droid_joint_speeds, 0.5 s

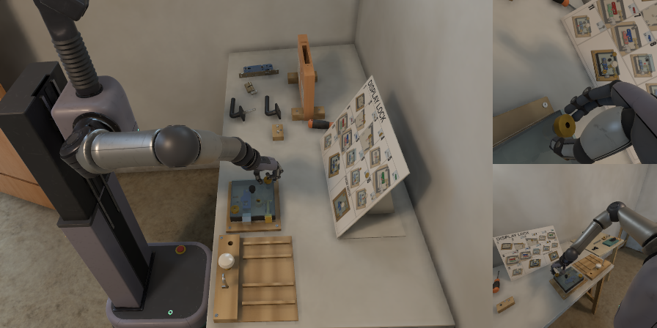R joints 114 23 40 111 45 35 -84, 492 -7 863, 0 -1 -100, 93 38 0, 31, tips 13 18 104, 20 61 105, 6 61 105, -8 34 55. Torso joints 779. Base. Camera 525 -853 1778, -8 71 -70, 100 2 -9

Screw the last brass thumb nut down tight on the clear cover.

[0.00, 0.00, 0.00, 0.00, 0.00, 0.00, 0.00, 0.77, 0.000, 0.008, 0.000, 0.000, -0.016, 0.000, 0.000, -0.015, 0.000, 0.000, 0.000, 0.000, 0.000, 0.000, 0.000, 0.000]
